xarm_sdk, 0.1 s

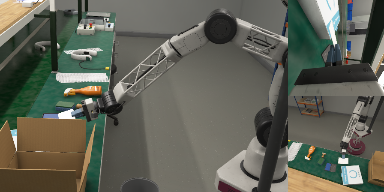R 774 530 115, 54 79 -29, 14 25 96, 0. Camera -471 1486 890, 60 -70 -39, -74 -67 6
arm.set_servo_cartesian([774.3, 530.1, 115.0, 106.6, 1.5, 146.4])
arm.set_gripper_position(0)

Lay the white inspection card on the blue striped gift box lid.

arm.set_servo_cartesian([774.9, 583.5, 123.8, 110.5, 1.1, 148.9])
